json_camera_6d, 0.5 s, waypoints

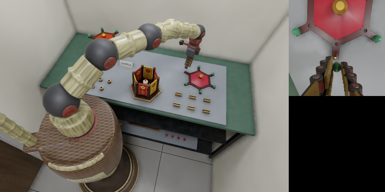R 301 -218 1262, -2 54 84, -49 73 -48, 15. Base. Camera 1039, 2 -54 -84
{"arm": {"position": [0.301, -0.218, 1.262], "rotation": [0.873, 0.418, -0.251, -0.487, 0.730, -0.479], "gripper": 0.015}, "base": [0.000, 0.000, 0.000]}

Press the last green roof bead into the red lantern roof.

{"arm": {"position": [0.307, -0.197, 1.291], "rotation": [0.873, 0.419, -0.251, -0.488, 0.729, -0.480], "gripper": 0.000}, "base": [0.000, 0.000, 0.000]}
